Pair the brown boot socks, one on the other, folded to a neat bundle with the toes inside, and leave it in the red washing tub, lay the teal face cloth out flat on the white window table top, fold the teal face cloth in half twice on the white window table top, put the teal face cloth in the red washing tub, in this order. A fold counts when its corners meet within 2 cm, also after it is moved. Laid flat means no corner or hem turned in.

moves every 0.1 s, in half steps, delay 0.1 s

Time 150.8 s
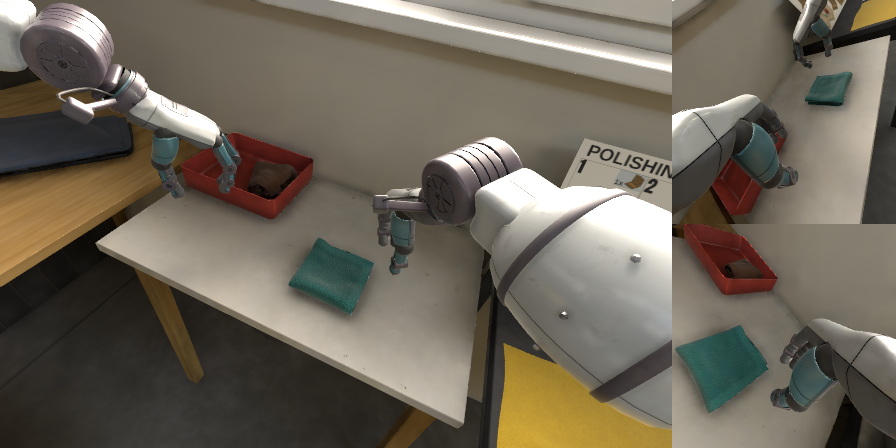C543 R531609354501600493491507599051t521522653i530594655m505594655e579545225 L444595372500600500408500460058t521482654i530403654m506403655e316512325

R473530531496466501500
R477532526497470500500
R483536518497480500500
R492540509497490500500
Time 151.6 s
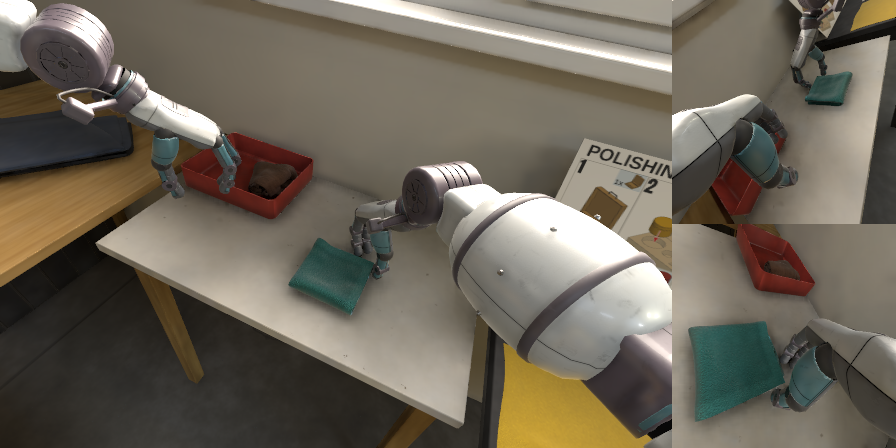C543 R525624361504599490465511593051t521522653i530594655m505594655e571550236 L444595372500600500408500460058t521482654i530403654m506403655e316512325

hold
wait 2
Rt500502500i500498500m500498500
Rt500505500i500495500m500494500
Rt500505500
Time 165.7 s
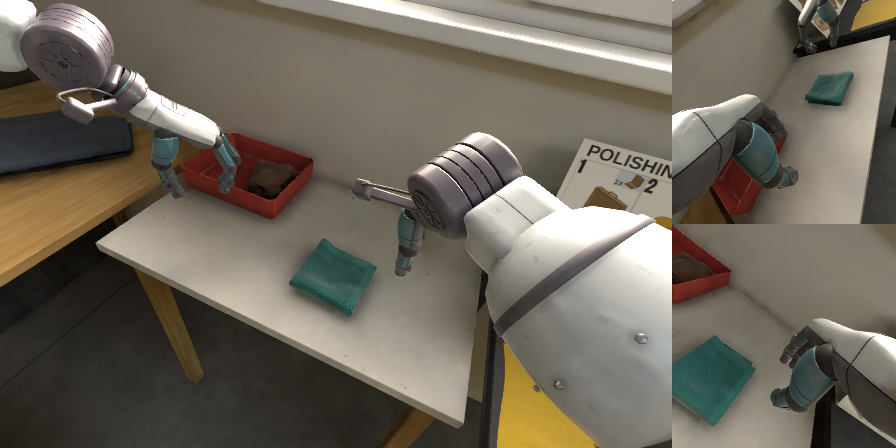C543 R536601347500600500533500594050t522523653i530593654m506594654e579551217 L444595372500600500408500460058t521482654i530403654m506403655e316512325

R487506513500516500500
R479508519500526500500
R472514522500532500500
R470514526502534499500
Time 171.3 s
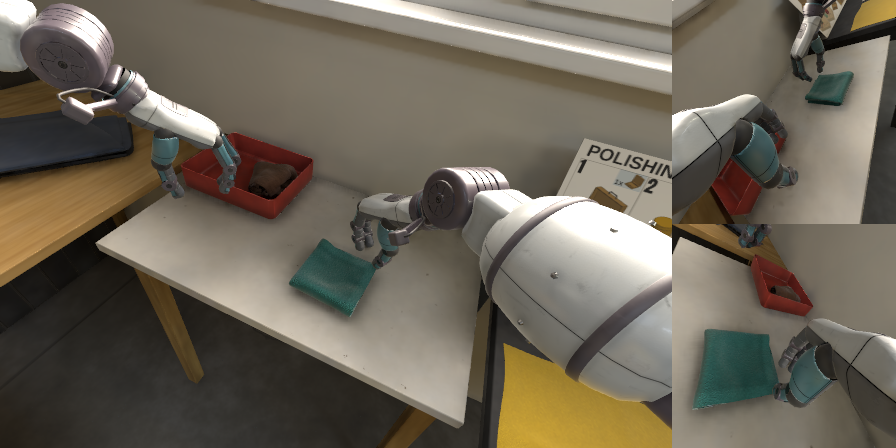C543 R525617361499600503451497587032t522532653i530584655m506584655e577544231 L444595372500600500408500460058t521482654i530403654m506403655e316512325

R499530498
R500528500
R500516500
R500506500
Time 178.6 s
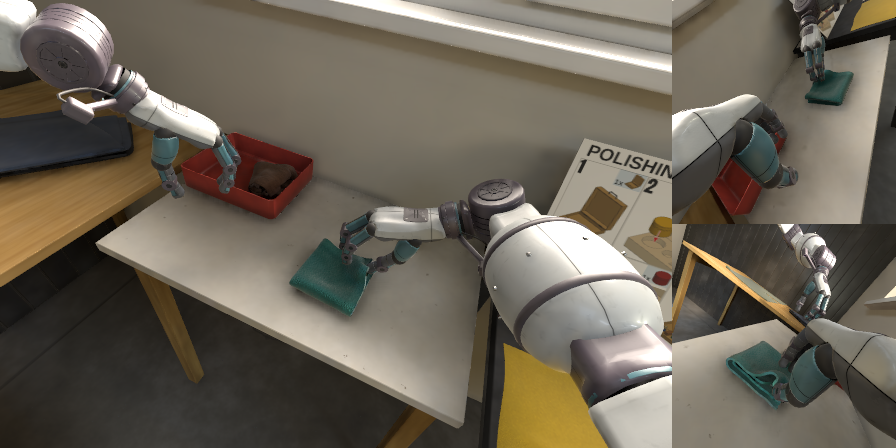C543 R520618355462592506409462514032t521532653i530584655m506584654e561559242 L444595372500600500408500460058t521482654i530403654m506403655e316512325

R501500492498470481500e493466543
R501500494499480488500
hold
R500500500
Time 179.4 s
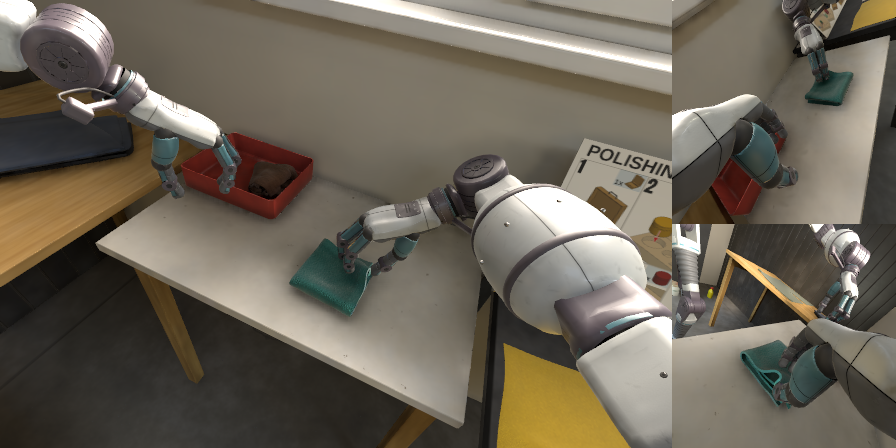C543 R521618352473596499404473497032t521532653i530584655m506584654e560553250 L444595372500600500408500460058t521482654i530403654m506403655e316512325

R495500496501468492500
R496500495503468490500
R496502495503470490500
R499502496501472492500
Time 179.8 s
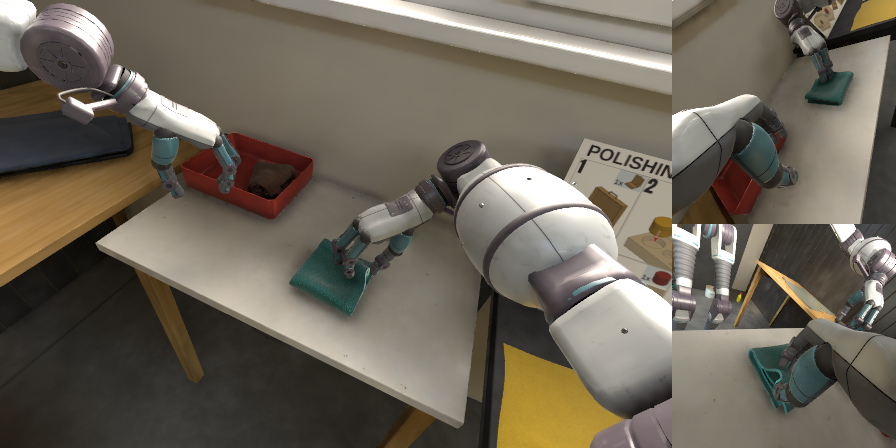C543 R520618351480598495405479475032t521532653i530584655m506584654e556550256 L444595372500600500408500460058t521482654i530403654m506403655e316512325

R498500497501482494500
hold
R500500500499500498500
hold
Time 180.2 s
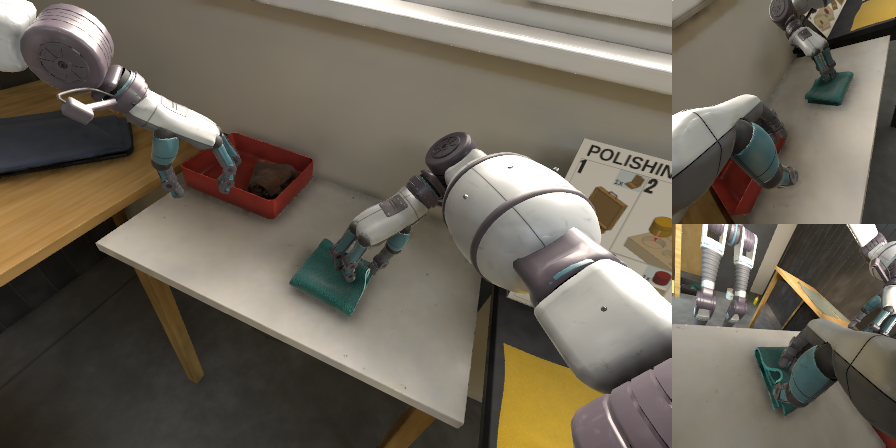C543 R520619351484599494408483465032t521532653i530584655m506584654e554548260 L444595372500600500408500460058t521482654i530403654m506403655e316512325

Rt500503500i500496499m500499500
R501500502t500506500i500493500m500495500
Rt500506500
R504500502t500505500i500495500m500495500
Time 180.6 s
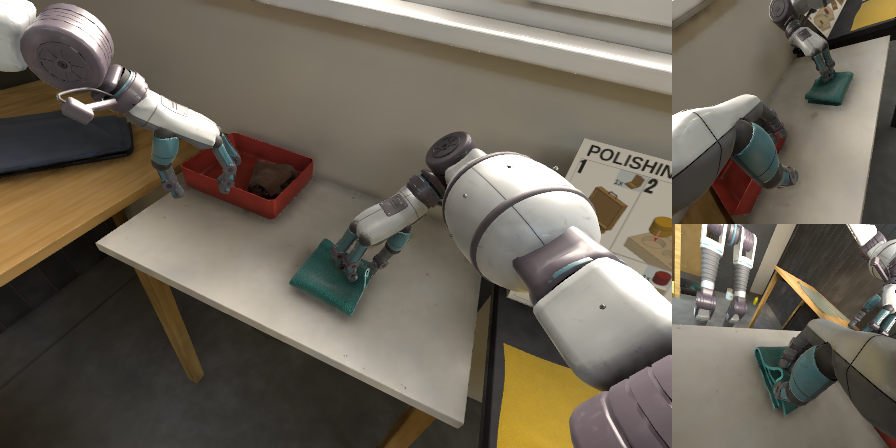C543 R520619351484599494408483465024t521536653i530579655m506581654e554548260 L444595372500600500408500460058t521482654i530403654m506403655e316512325

Rt500505500i500494500m500495500
R504500502t500504500i500494500m500495500
R504500502t500505500i500494500m500495500
R504500502t500505500i500493499m500495500
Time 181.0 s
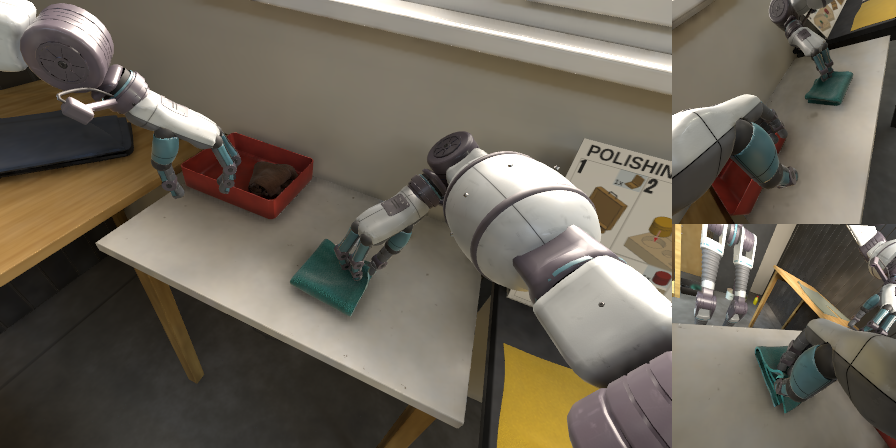C543 R521619351484599494408483465012t522541653i529573655m506575654e553548260 L444595372500600500408500460058t521482654i530403654m506403655e316512325

R504500502t500505500i500493499m500495500
R504500502t500505500i500494500m500495500
R503500500t500506500i500494500m500495500
Rt500508499i500492499m500495500
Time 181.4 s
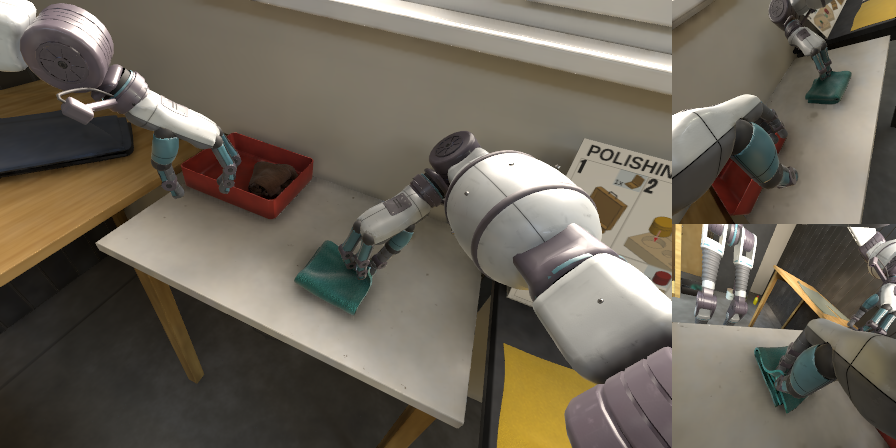C543 R522619352484599494408483465004t522544654i530568656m506569655e553548261 L444595372500600500408500460058t521482654i530403654m506403655e316512325

Rt500503499i500496499m500494500
Rm500494499
Rt500508498i500493498m500499499
Rt501520494i499487495m500497497
Rt502531489i499480492m501493496
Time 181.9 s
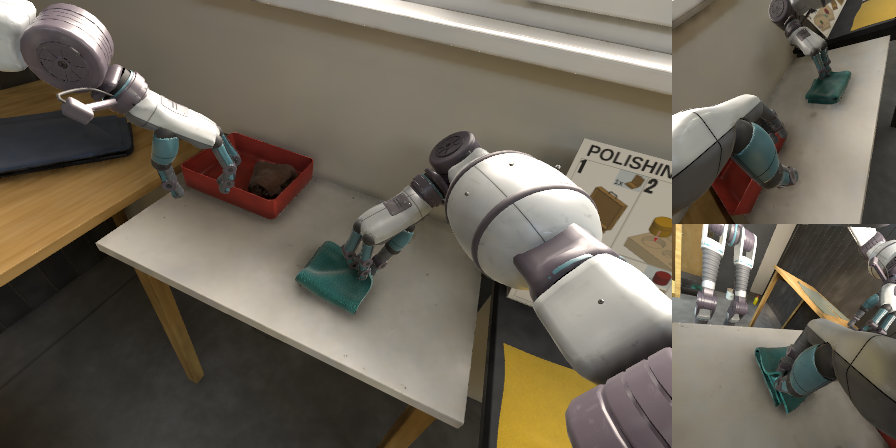C543 R522619351484599494408483465002t522543655i530566656m506564655e553548261 L444595372500600500408500460058t521482654i530403654m506403655e316512325

Rt503538485i498475489m501490495
Rt503536485
hold
Ri496475489
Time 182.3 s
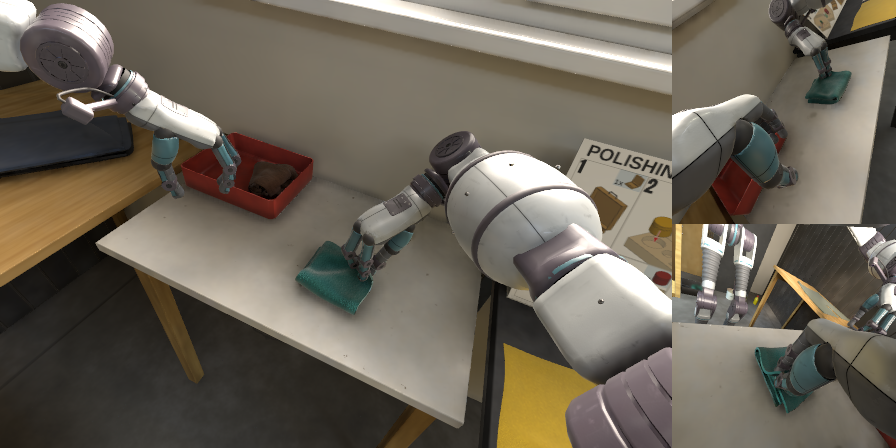C543 R522619351484599494408483465000t523547654i532566656m506562653e553548261 L444595372500600500408500460058t521482654i530403654m506403655e316512325

hold
R496498498
R489498496
R485498497
R485498497
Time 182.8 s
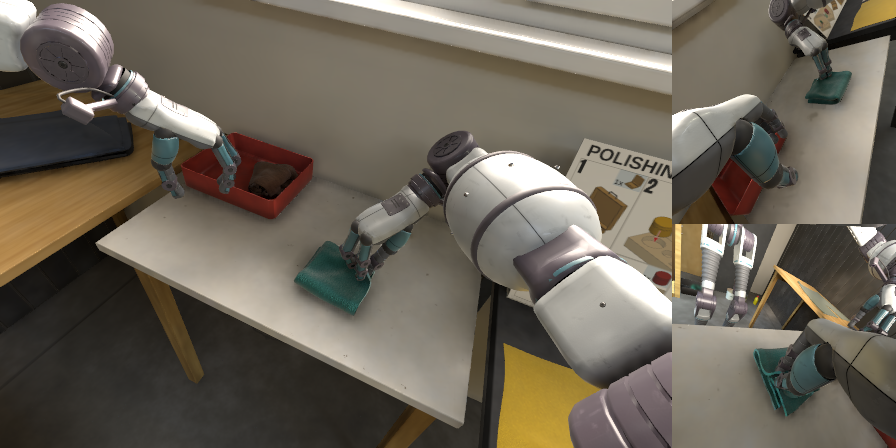C543 R520618351484599494408483465000t522547654i531566656m506562653e553548260 L444595372500600500408500460058t521482654i530403654m506403655e316512325

R486498501e501496502
R489500506
R495498509
R497500510
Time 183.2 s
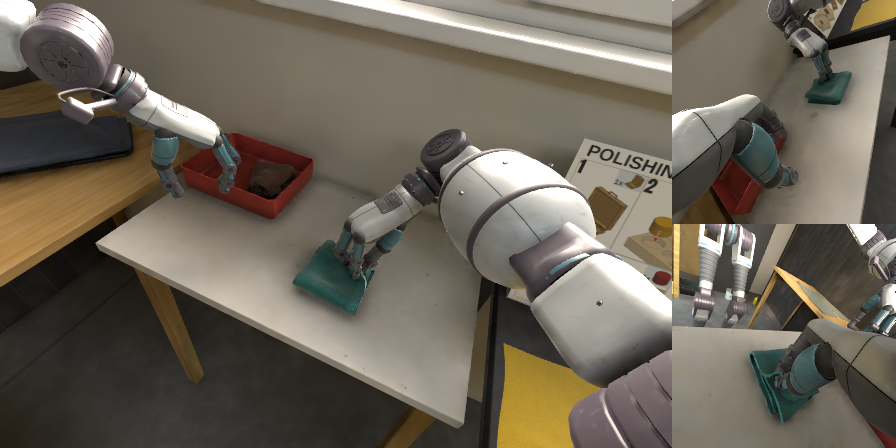C543 R518618351484599494408483465000t522547654i531566656m506562653e553548260 L444595372500600500408500460058t521482654i530403654m506403655e316512325

hold
hold
hold
R495488496
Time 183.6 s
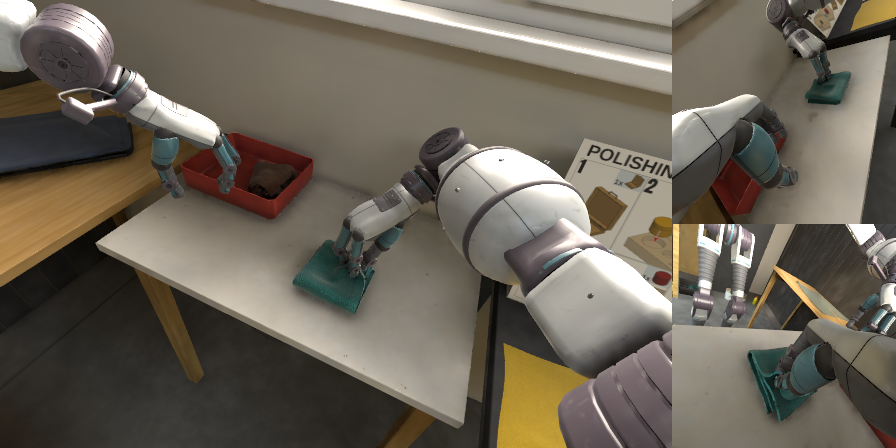C543 R517618353484599493408483465000t522547654i531566656m506562653e552547262 L444595372500600500408500460058t521482654i530403654m506403655e316512325

R488476494
R481472492
R477474490
R477476487
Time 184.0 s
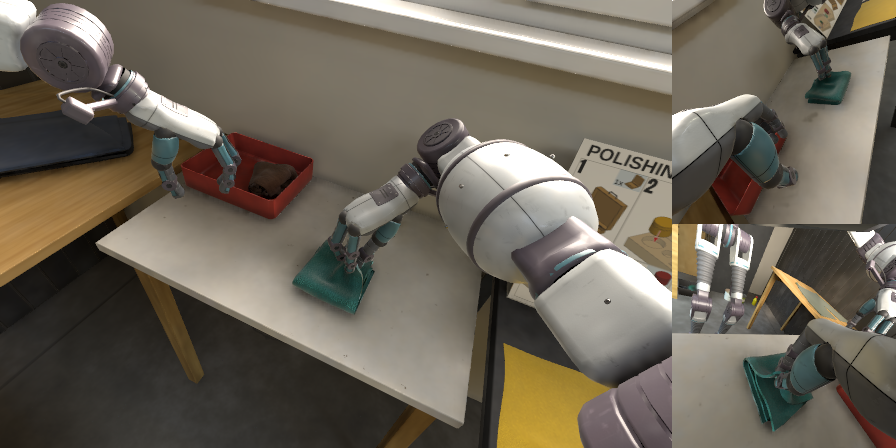C543 R514613351484599494408483465000t522547654i531566656m506562653e554547260 L444595372500600500408500460058t521482654i530403654m506403655e316512325

R481480485
R487490490
hold
hold
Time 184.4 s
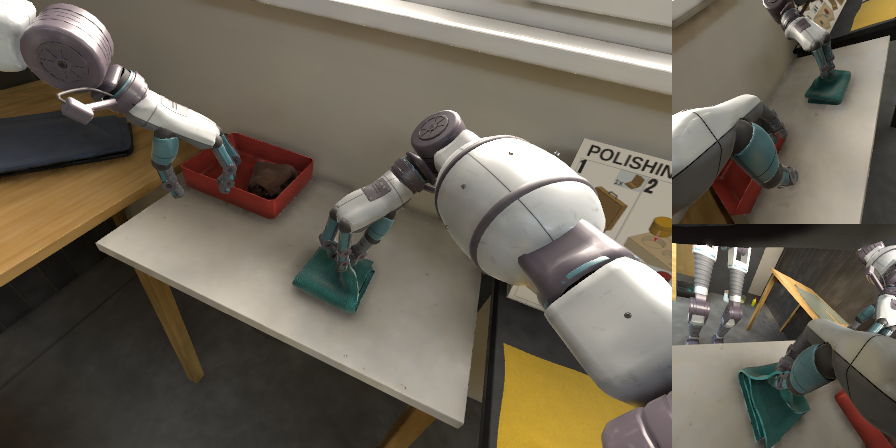C543 R511610349484599494408483465000t522547654i531566656m506562653e557547257 L444595372500600500408500460058t521482654i530403654m506403655e316512325

hold
R503502500 L510502503499508498500t500503500i500496501m500496500
R504502502501500502500 L521502507499518498500t500506500i500494501m500494500
R507506502504500502500 L531506511499526498500i499495500
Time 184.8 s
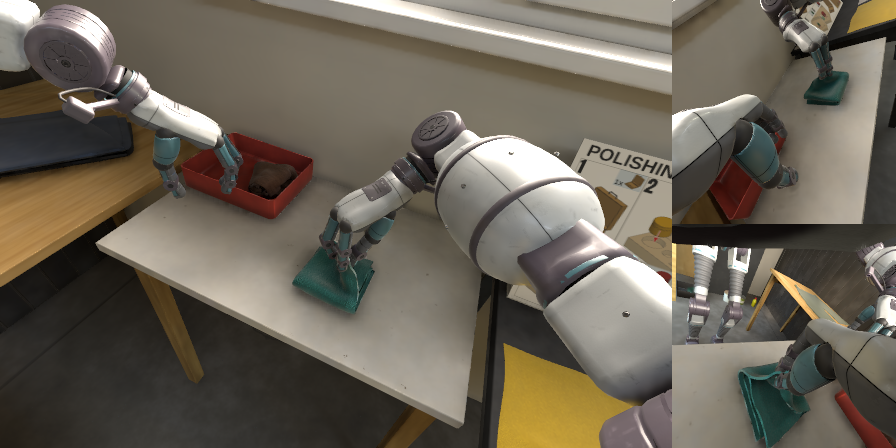C543 R511610349484598494408483465000t522547654i531566656m506562653e557547257 L445595372501600500407501464062t521483654i530401655m506401655e316512325

R507508502504502502500 L535506513498532497500
R507508502504502502500 L541508514498536497500
R508506504506500501500 L541506514499536496500
R508506504506500501500 L541506514496536495500e554520524
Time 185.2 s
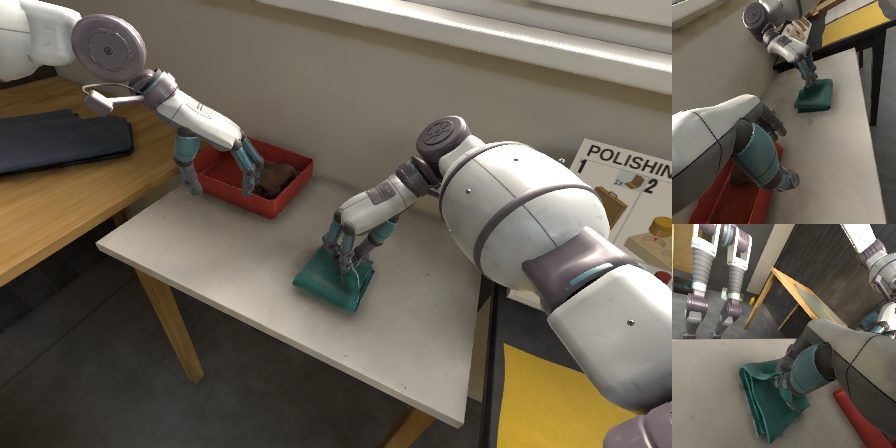C543 R512612350482598497408482465000t522547654i531566656m506562653e557548256 L454596375503600498401502487069t521487654i529397655m506397655e325515330

R507506502504500502500 L541508514496536495500
R507508502505500504500 L544506514498538497500
R507508502505502504500 L541508514498538497500
R507506502504502502500 L544506514496536498500
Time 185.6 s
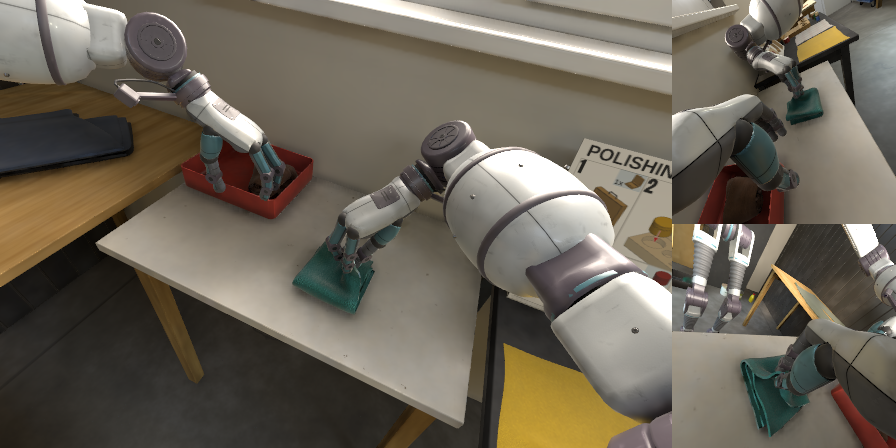C543 R514613350481598501408482465000t522547654i530566656m506562653e558549255 L463598378505600495401506515069t521487654i529397655m506397655e337520335

R507506502506500501500 L544510511496536498500
R508508504506500501500e506498495 L550510512497536500500e589516520
R510512503505502504500e506500495 L555516508497532500500e593514519
R510512503505502504500 L564520501497522500500e588516513
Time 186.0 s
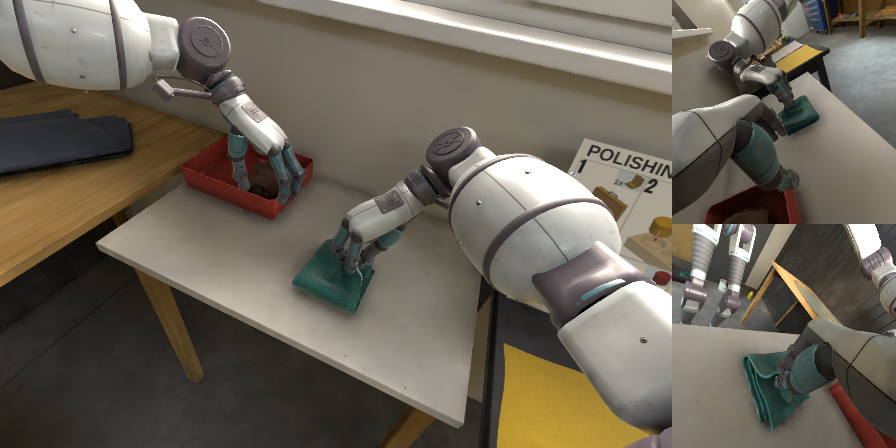C543 R516615351480598504408483465000t522547654i530566656m506562653e558550254 L473600380505599491409508541069t521487654i529397655m506397655e354526339

R510512503507500502500 L565526493500512500500e576518507
R507510502507500502500 L564530488e565516503
R507512502507502502500 L563530487e558516500
R507516499506502501500 L563532484500500500500e557518499
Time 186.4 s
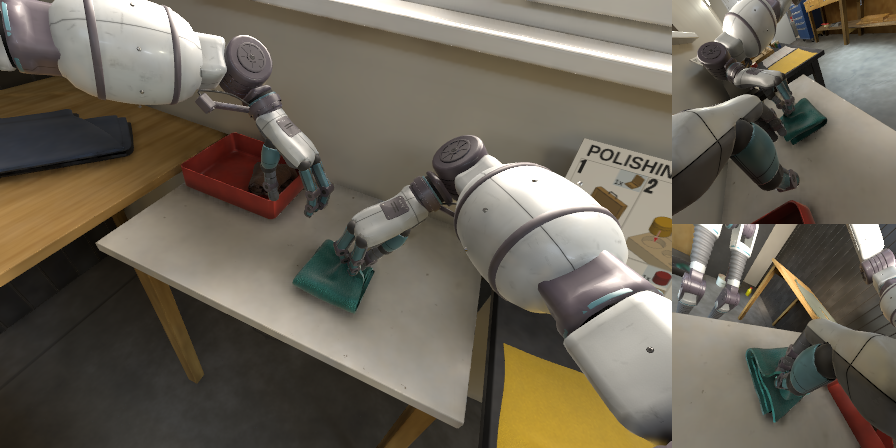C543 R517617352478597509408482465000t522547654i530566656m506562653e559550253 L487605378504599490413509548069t521487654i529397655m506397655e372529341

R508514501506500501500 L562528485
R507508502504500502500 L553522490
R504508502504502502500 L539516492
L521508494
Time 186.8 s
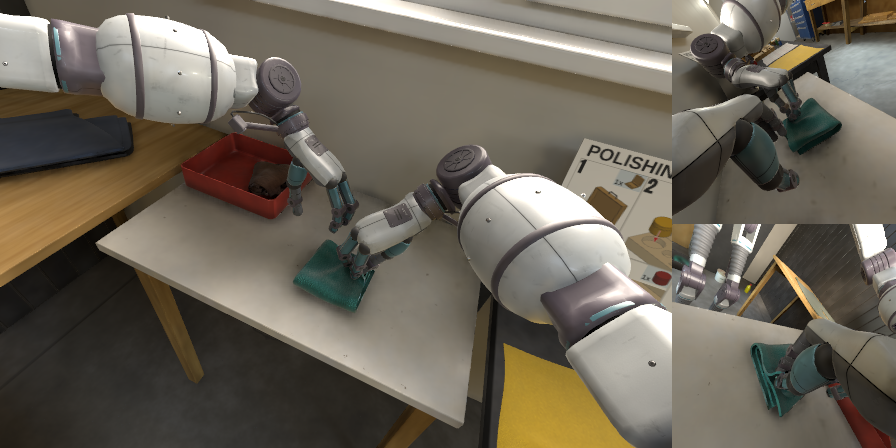C543 R519620352477596512408482465000t522547654i530566656m506562653e559552251 L499611376504599489413509549069t521487654i529397655m506397655e384533340

L506502498
hold
hold
R500502500
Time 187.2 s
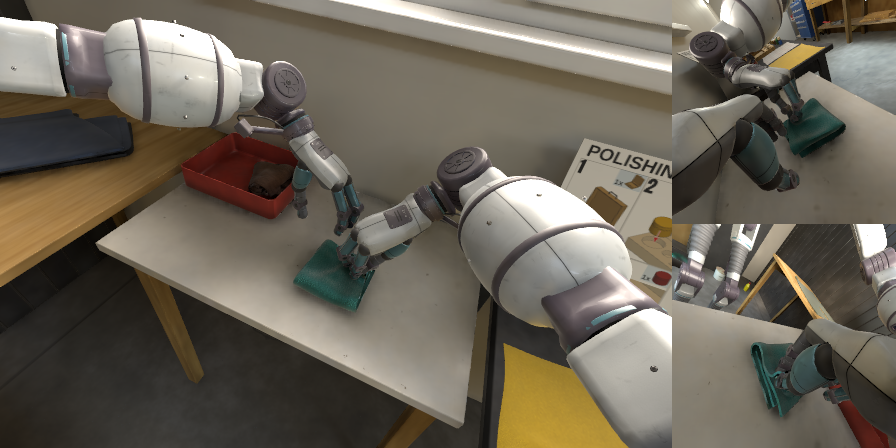C543 R519620353477596513408482465000t522547654i530566656m506562653e560552250 L501612375504599490413509548069t521487654i529397655m506397655e386534340

R500502500
R500504500
R498506501
R498506501
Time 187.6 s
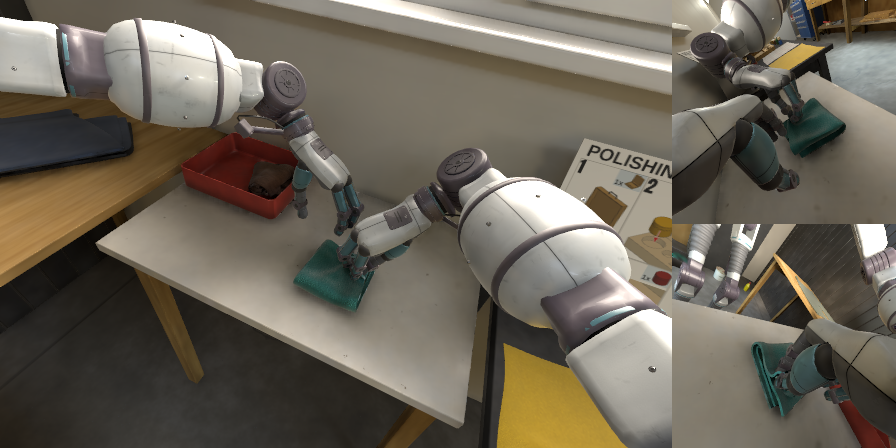C543 R519621353477596513408482465000t522547654i530566656m506562653e559553250 L501612375504599490413509548069t521487654i529397655m506397655e386534340

R498506501
hold
hold
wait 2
R498504501
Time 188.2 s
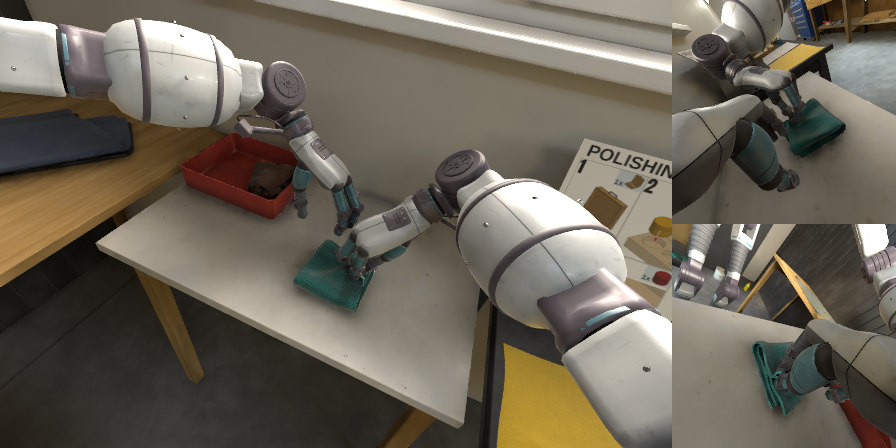C543 R519621353477596513408482465000t522547654i530566656m506562653e559553251 L501612375504599490413509548069t521487654i529397655m506397655e386534340

hold
hold
R500504500
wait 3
L511514494
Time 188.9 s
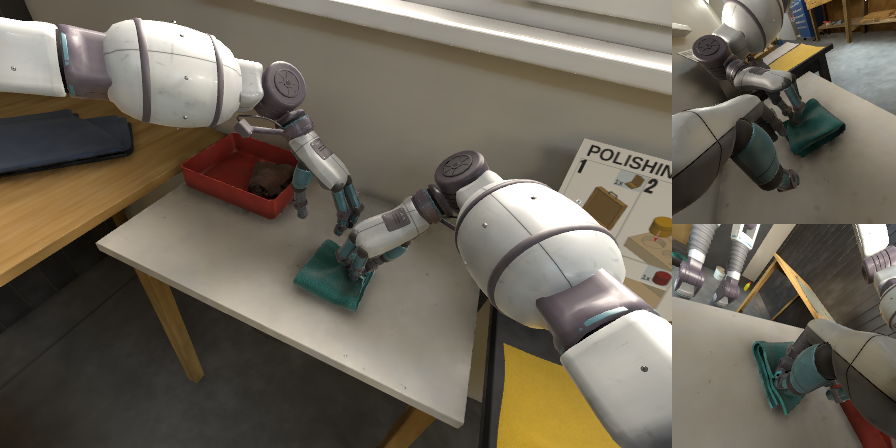C543 R518622353477596513408482465000t522547654i530566656m506562653e559553251 L501612375504599490413509548069t521487654i529397655m506397655e386534340

L523528487
L523536484
L517532489e519510495
L511530494
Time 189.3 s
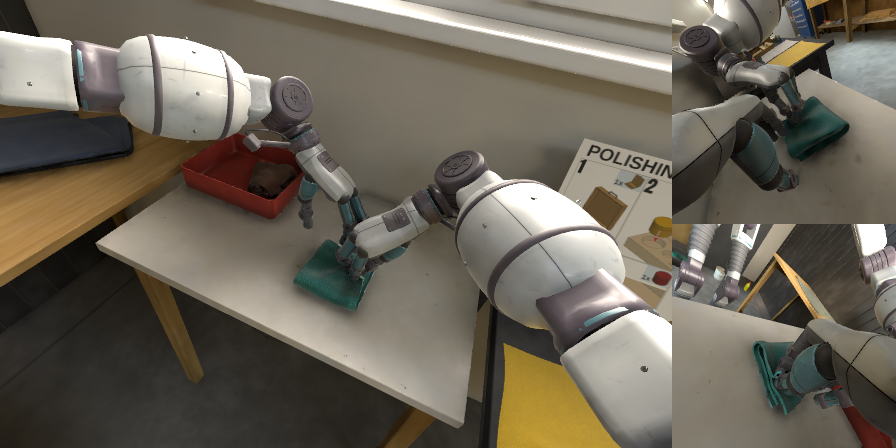C543 R518622353477596513408482465000t522547654i530566656m506562653e559553251 L505617373504599489413509548069t521487654i529397655m506397655e389537338

L504526499
L500518500
hold
hold
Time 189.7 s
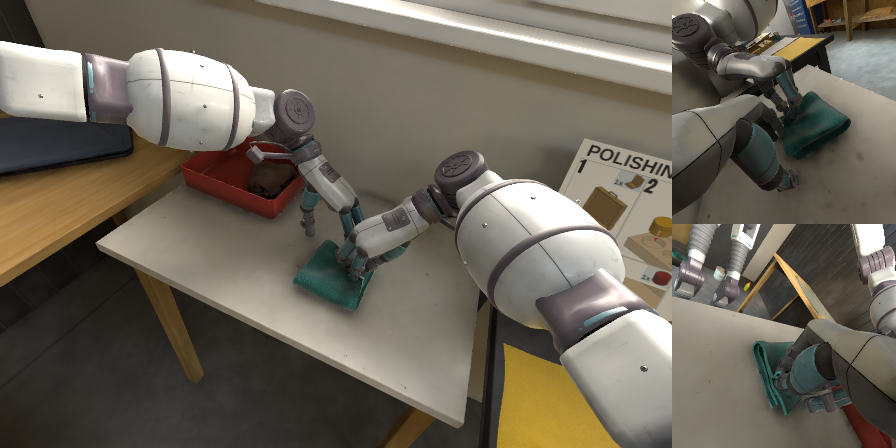C543 R518622353477596513408482465000t522547654i530566656m506562653e559553251 L505622372504599489413509548069t521487654i529397655m506397655e392539337

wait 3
L500502500
hold
L500504500
hold
hold
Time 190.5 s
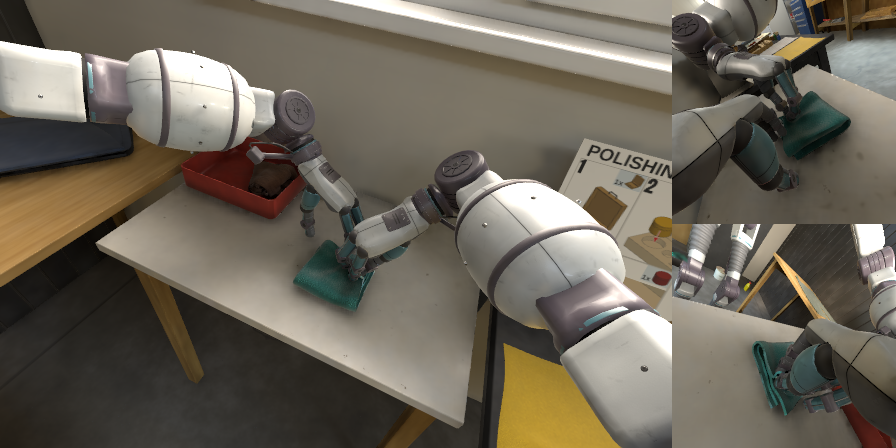C543 R518622353477596513408482465000t522547654i530566656m506562653e559553251 L505622372504599490413509548070t521487654i529397655m506397655e392539337

hold
L498500501i501500500
L494500502
L489502506
L486502508
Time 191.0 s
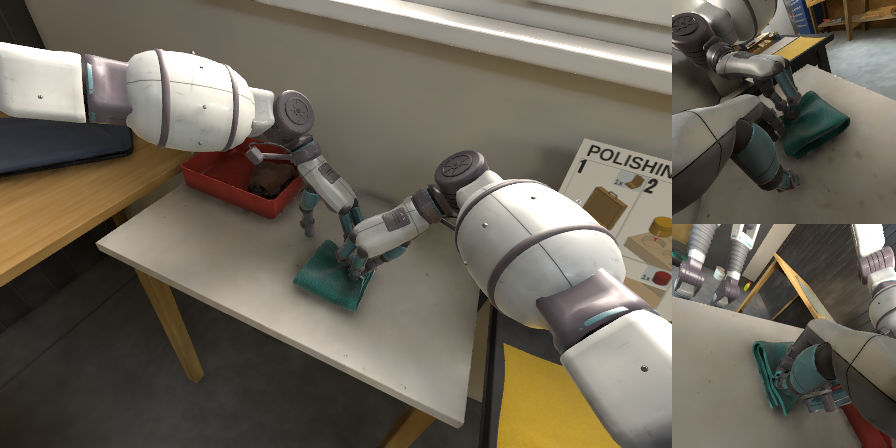C543 R518622353477596513408482465000t522547654i530566656m506562653e559553251 L505622372504599490413509548070t521488654i530397655m506397655e392539337

L483502508
L483502508
L483502508i499500500
L483502508
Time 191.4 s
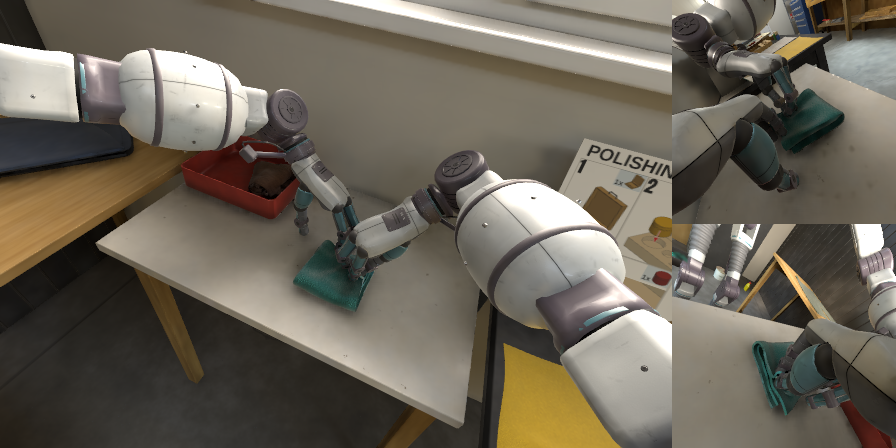C543 R518622353477596513408482465000t522547654i530566656m506562653e559553251 L502623374504599490413509548070t521488654i530396655m506397655e389540337

L483502508
Li500501500
hold
L500502500i500502500
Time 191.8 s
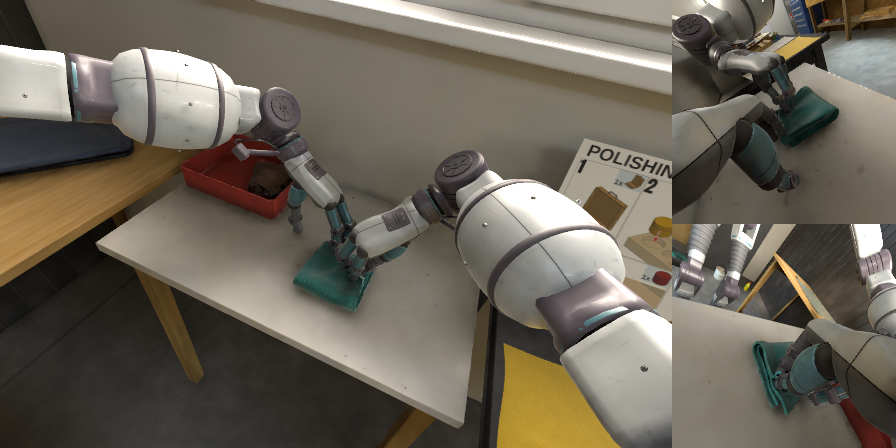C543 R518622353477596513408482465000t522547654i530566656m506562653e559553251 L499623375505599490413509548071t521488654i529396655m506397655e387540337

hold
L498502501
L492502503i501502500
L485504507
L483504508
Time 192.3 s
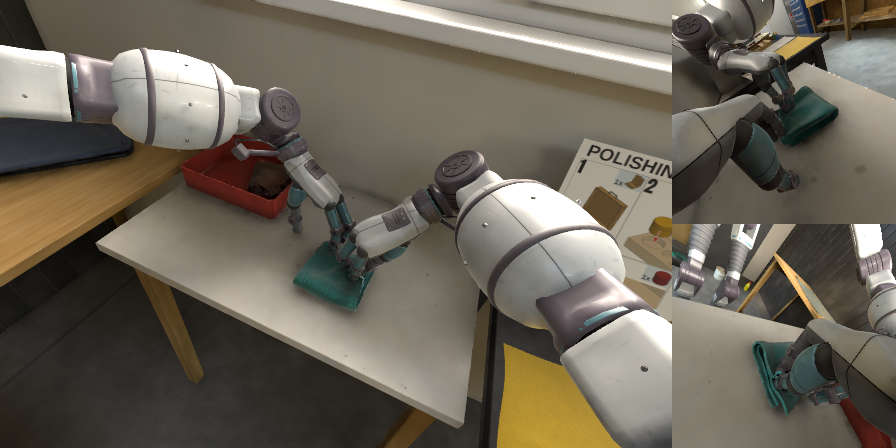C543 R518622353477596513408482465000t522547654i530566656m506562653e559553251 L498623375504599490413509548070t521488654i530396655m506397655e387540337

L485504507
L491504505
hold
hold
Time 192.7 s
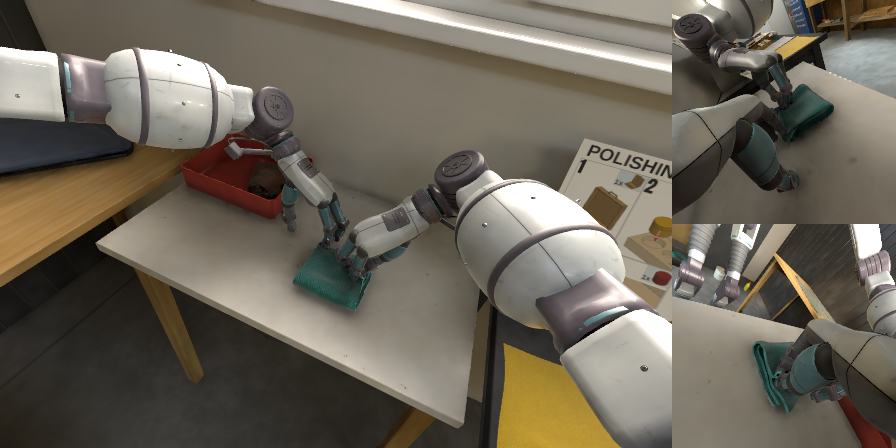C543 R518622353477596513408482465000t522547654i530566656m506562653e559553251 L495623377505599489413509548070t521488654i530396655m506397655e385540337

L500502500501500502500
Li499503500
hold
R500502500
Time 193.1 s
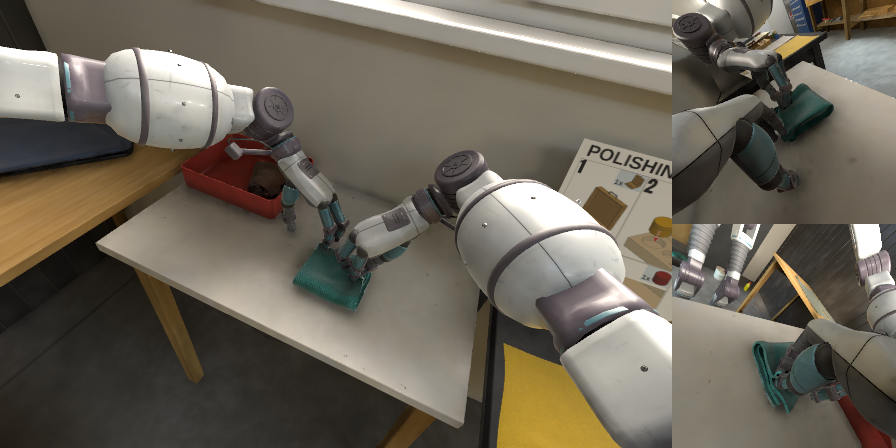C543 R518622353477596513408482465000t522547654i530566656m506562653e559553251 L495623376504599490413509548070t521488654i530396655m506397655e385540337

R497494500
R496486501 Li500504500
R496482501
R496482501
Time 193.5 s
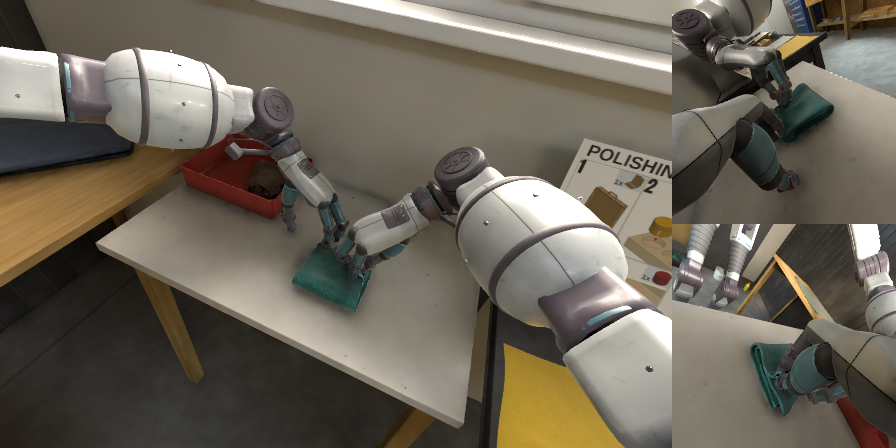C543 R518620353477596513408483465000t522547654i530566656m506562653e559553251 L495624376504599490413509548070t521488654i530397655m506397655e385540337

R497488500
Li500502500
hold
hold
Rt502531487i498478491m500495497 Li500501500
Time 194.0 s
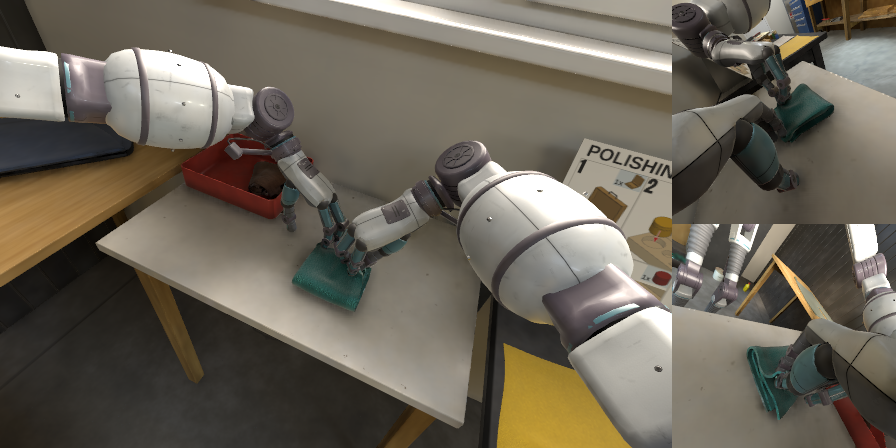C543 R517618353477596513408482465000t522547654i530566656m506562653e560552250 L495624377504599490413509548070t521488654i530398655m506397655e385540337

Rt501513494i499493496m500506499
Rt499493498i498506498m500517501
Rt498486499i499516500m500515501
Rt500484500i499519500m500517502
Ri500512500m500508501 Li501500500
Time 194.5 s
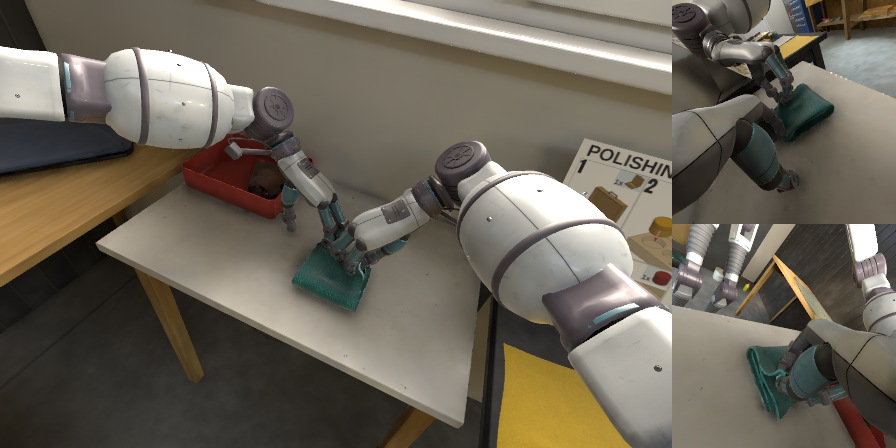C543 R517618353477596513408482465013t521541653i530573655m506576654e560552250 L495624377504599490413509548070t521488654i530398655m506397655e385540337

Rt500497500i499503499m500504500
hold
Ri500498500
hold
Rt500501500
Li499500500
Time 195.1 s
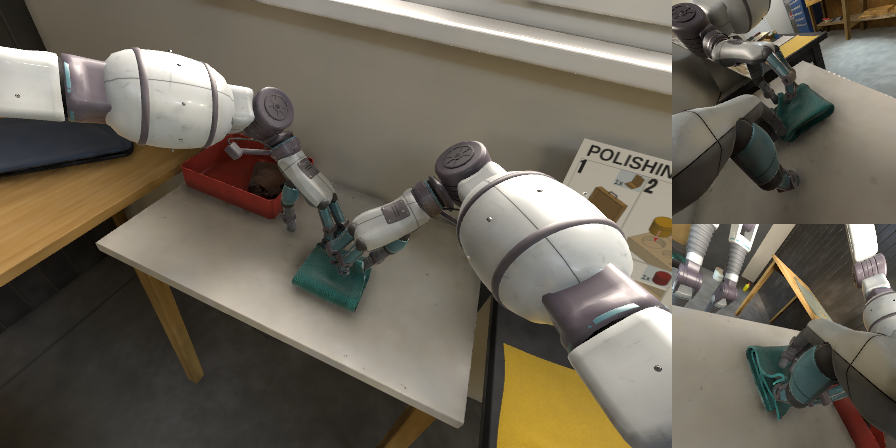C543 R517618353477596513408482465030t521533653i530583655m506584654e560552250 L495624377504599490413509548070t521488654i530397654m506397655e385540337

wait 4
R509488505t500496500i500504500m500504500
R519476508497498500500t500492500i500508500m500507500
R519466508490498497500t500491500i500509500m500509500 Li500499501
R512466509485498494500
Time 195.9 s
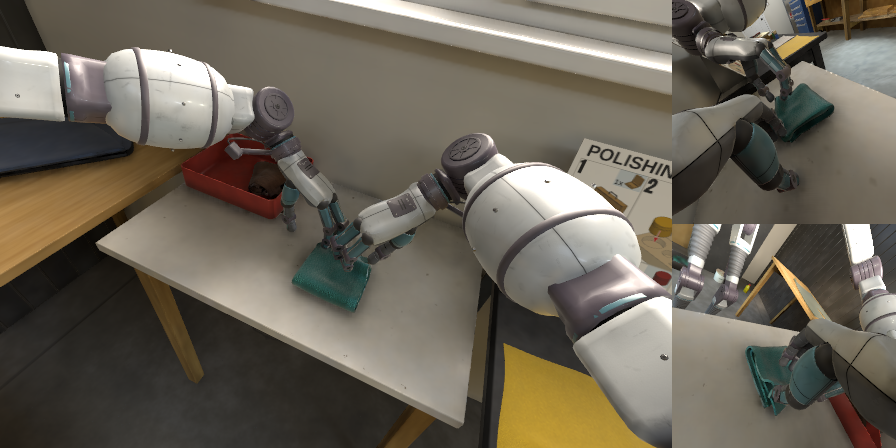C543 R520614354477597512408482465041t521527653i530589655m506589654e560551251 L495623377504599490413509548070t521488654i530397655m506397655e385540337

R509468508484496492500i500503500 Li500499500
R508472507485496494500
R504484505490498497500
R501496502496500498500
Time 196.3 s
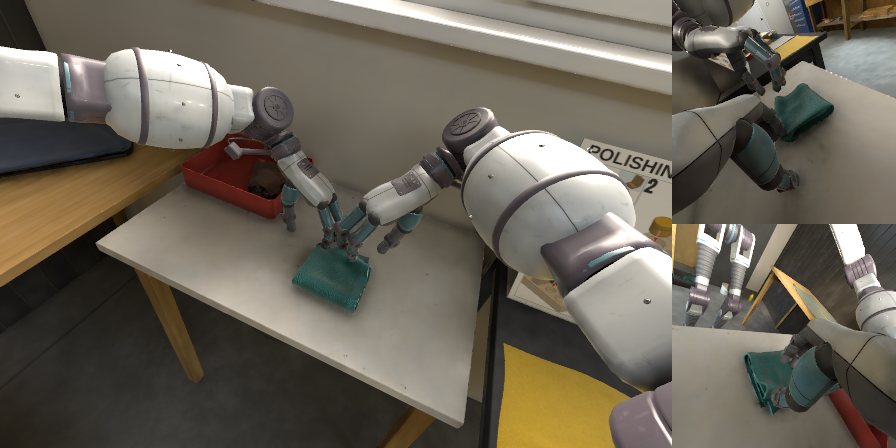C543 R522608355481598501408482465049t521523653i530593655m506594654e557545258 L495624377504599490413509548070t521488654i530396655m506397655e385540337

R500502500
Li501500500
hold
hold
R495506509496506505500
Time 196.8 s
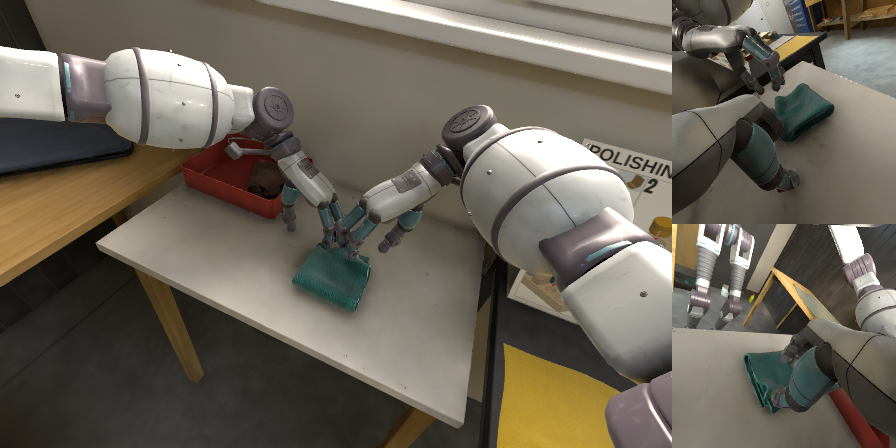C543 R522608355481598500408482465050t521523653i530593655m506594654e557544259 L495624377504599490413509548070t521488654i530397655m506397655e385540337

R490514520491510512500
R488522530488514517500
R485526537487518520500
R484528532491516517500 Li499500500
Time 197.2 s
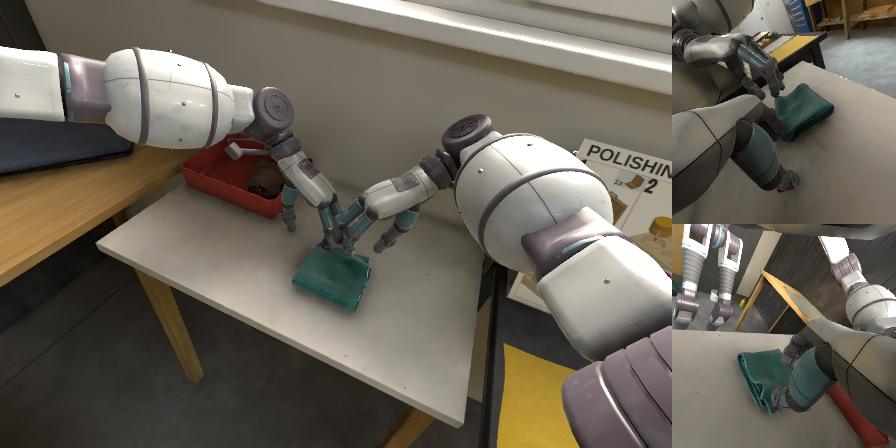C543 R520610358473596496408473472050t521523653i530593655m506594654e550546264 L495624376504599490413508548070t521488654i530397655m506397655e385540337

R487528523493514513500
R493526513496510511500 Li499501500
R496530508498508507500
R498530507499506506500
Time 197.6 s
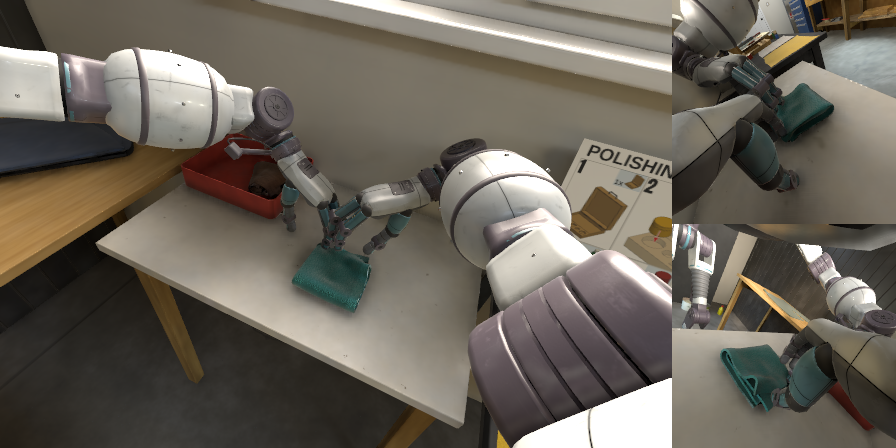C543 R517615363461592493409461484050t521523653i530593655m506594654e539547273 L495624377504599490413509548070t521488654i529397655m506397655e385540337

R496528505500506503500
R496522505m499497501
R498514504499502498500 L503498498
Rm498496500 Li502497499
